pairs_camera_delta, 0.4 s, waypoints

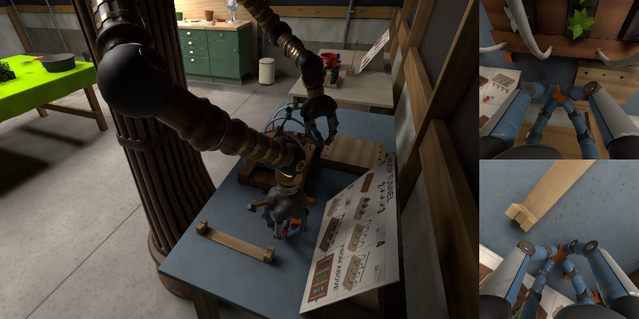R 141 228 843, 4 81 58, 43 -54 72, 17, tips 0 -19 177, 22 0 178, 0 18 176, -22 0 178. L 326 -74 1020, 28 88 39, -38 -27 89, 16, tips 0 18 177, 22 0 178, 0 -18 175, -23 0 178. Base. Camera 1510, -4 -81 -58

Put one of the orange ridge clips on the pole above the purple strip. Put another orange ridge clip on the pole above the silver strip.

R: position x=+0 y=+0 z=+0 grip=-15 thumb thumb_x=+0 thumb_y=+9 thumb_z=-5 index index_x=-20 index_y=-1 index_z=-11 middle middle_x=+0 middle_y=-12 middle_z=-7 ring ring_x=+21 ring_y=+0 ring_z=-12 | L: position x=-34 y=-125 z=+58 rotation rx=+9.5 ry=+22.9 rz=+8.2 grip=-15 thumb thumb_x=+0 thumb_y=-10 thumb_z=-5 index index_x=-19 index_y=+0 index_z=-10 middle middle_x=+0 middle_y=+12 middle_z=-6 ring ring_x=+19 ring_y=+0 ring_z=-10 | base forward=+0 left=+0 turn_left=+0.0
